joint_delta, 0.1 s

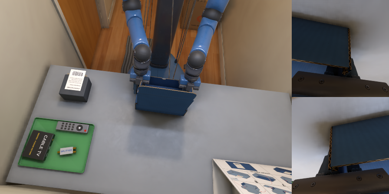R joints -17 -1 102 -7 -79 18, 498 -118 24, 39 -1 -92, 2 100 0, 27. L joints -15 -1 102 -6 -77 15, 503 121 28, 41 -1 -91, 2 100 0, 15. Torso joints 756. Base. Camera 923 -74 896, -41 0 -91, -11 99 5

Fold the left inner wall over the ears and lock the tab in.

R498499493495516505497 L500505459501531502498 T499
